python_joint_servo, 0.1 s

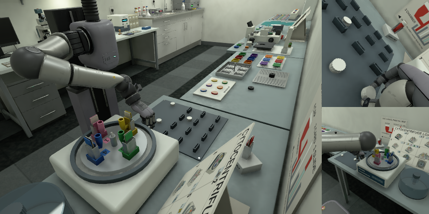R joints 100 55 52 129 -147 -60 96, 437 -121 27, 0 0 -100, 100 1 0, 10, tips 13 24 105, 13 56 105, 5 37 57, -8 34 51. Torso joints 722. Base. Camera 855 -568 489, -52 67 -52, 81 59 -5
arm.servo_j([1.741, 0.965, 0.906, 2.250, -2.574, -1.050, 1.669])
arm.gripper.move(0.010)
arm.move_thumb(0.013, 0.024, 0.105)
arm.move_index(0.013, 0.056, 0.105)
arm.move_middle(0.005, 0.037, 0.057)
arm.move_ring(-0.008, 0.034, 0.051)
torso.move(0.722)
base.move(0.000, 0.000, 0.000)

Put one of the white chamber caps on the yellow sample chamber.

arm.servo_j([1.875, 1.055, 0.955, 2.316, -2.395, -1.085, 1.525])
arm.gripper.move(0.000)
arm.move_thumb(0.014, 0.030, 0.103)
arm.move_index(0.014, 0.049, 0.104)
arm.move_middle(0.005, 0.037, 0.055)
arm.move_ring(-0.008, 0.034, 0.049)
